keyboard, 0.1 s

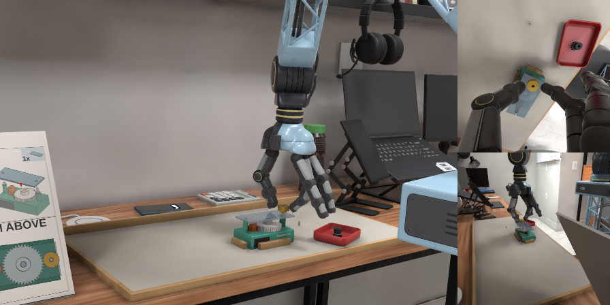R 139 316 1299, 0 100 0, 85 0 -52, 30, tips 0 -29 176, 30 98 175, 0 24 178, -30 105 172. Base. Camera 422, 1 16 99, 100 -5 0

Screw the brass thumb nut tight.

> w1 q11 index 0 5 -4 middle 0 1 0 ring 0 3 -2
